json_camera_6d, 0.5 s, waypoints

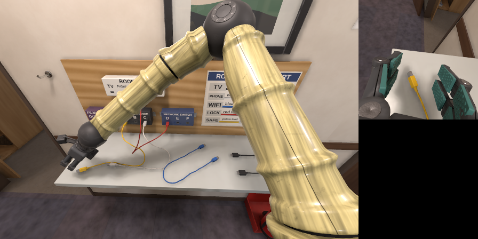R -432 161 588, -67 49 56, 23 -58 78, 65. Head -7 36. Camera 572, 0 -81 -59
{"arm": {"position": [-0.432, 0.161, 0.588], "rotation": [-0.708, -0.652, -0.272, 0.233, -0.579, 0.782], "gripper": 0.065}, "head": [-0.129, 0.631]}

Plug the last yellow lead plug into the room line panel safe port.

{"arm": {"position": [-0.436, 0.172, 0.596], "rotation": [-0.710, -0.648, -0.277, 0.225, -0.581, 0.782], "gripper": 0.065}, "head": [-0.126, 0.630]}
